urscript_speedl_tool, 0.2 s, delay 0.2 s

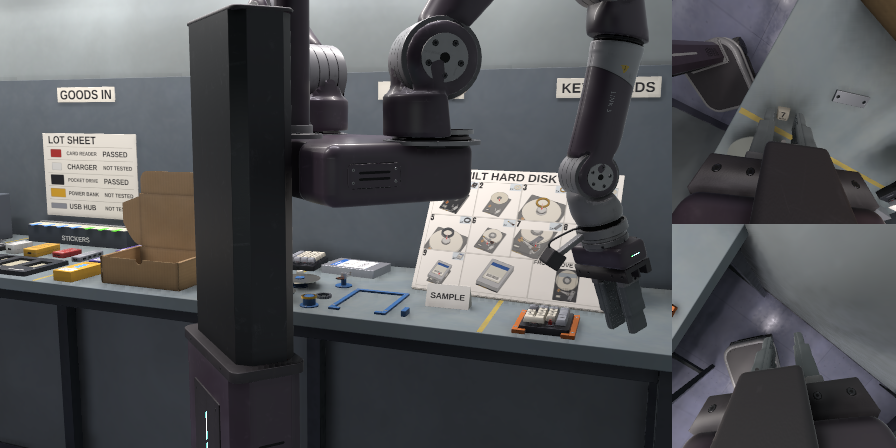R 420 296 999, 31 95 5, 43 -10 -90, 28. L -216 371 1514, 1 100 -1, -2 2 100, 27. Base. Camera 1245, 0 15 99, 100 0 0

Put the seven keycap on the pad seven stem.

speedl(in_tool([0.000, 0.000, 0.000, 0.00, 0.00, 0.00]), a=5) # right
rq_move(179) # right
speedl(in_tool([-0.003, -0.001, 0.021, 0.00, 0.00, 0.00]), a=5) # left
rq_move(182) # left
set_base([0.000, 0.000, 0.00])
